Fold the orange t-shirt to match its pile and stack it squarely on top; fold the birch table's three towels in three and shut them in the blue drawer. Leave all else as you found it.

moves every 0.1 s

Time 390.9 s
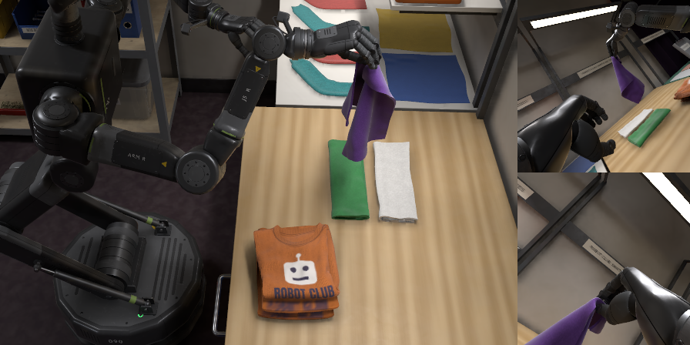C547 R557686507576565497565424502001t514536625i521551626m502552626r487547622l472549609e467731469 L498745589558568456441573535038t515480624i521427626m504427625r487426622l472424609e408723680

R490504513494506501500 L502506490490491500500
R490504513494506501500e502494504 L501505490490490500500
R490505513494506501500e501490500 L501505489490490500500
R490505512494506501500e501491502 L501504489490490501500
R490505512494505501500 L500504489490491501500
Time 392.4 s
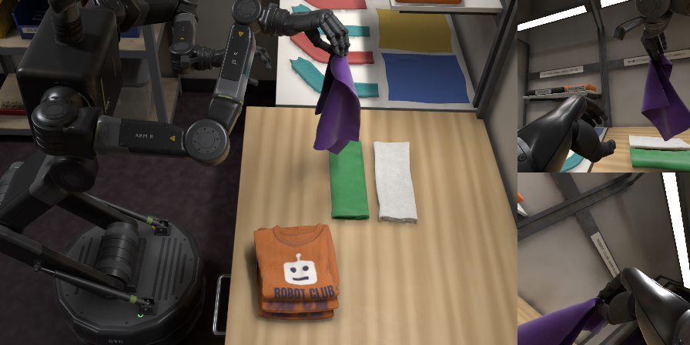C547 R544695526566561457570428505001t514536625i521551626m502552626r487547622l472549609e470726484 L499748573579547460439570463038t515480624i521426626m504427625r487426622l472424609e437752660

R491505510495506501500 L496499485491490501500
R491504511495505501500 L496499485491490501500
R491504511495505501500 L496499485490490501500
R491504511495505501500 L496498486490490500500
R491504511495505501500e500492512 L496498486490490500500e509524462
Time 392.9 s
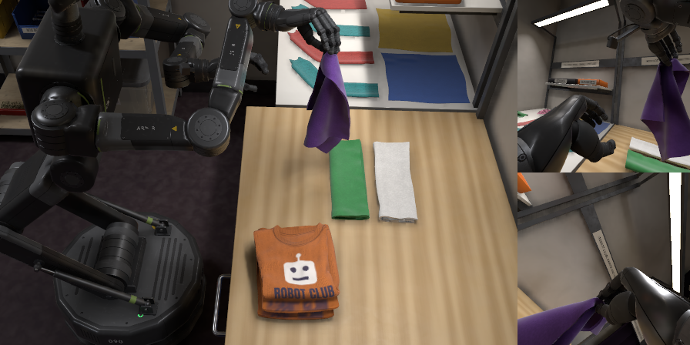C547 R540698531560558445571430505001t514536625i521551626m502552626r487547622l472549609e470725491 L498748566584542467447561442038t515480624i521426626m504427625r487426622l472424609e446765643

R491504511495505501500e500490511 L496499486491491500500e503528460
R491505511494506500500e500489511 L495499485490491501500e498531458
R491505512494506501500e499490513 L494500486490490501500e494530457
R491504512495505501500e499487513 L493499486490490500500e491527456
R491505512495505501500e499486512 L493500486491490500500e488525456
